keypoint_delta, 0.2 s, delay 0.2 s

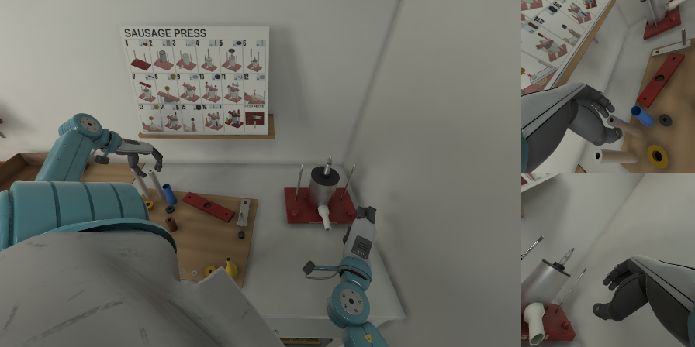R 253 469 325, 34 54 77, 37 -83 42, 40, tips 15 19 124, 21 74 125, 4 74 125. L -377 474 534, 0 100 -1, -69 -1 -73, 32, tips 15 -24 124, 24 -70 125, 6 -70 125. Base. Head 47 42. Camera 626, 0 67 74, 100 0 0

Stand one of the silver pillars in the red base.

R500500500498504498502496502t500500500m500500500 L500521500510499510491499490t500491500i500507500m500507500 B500500500
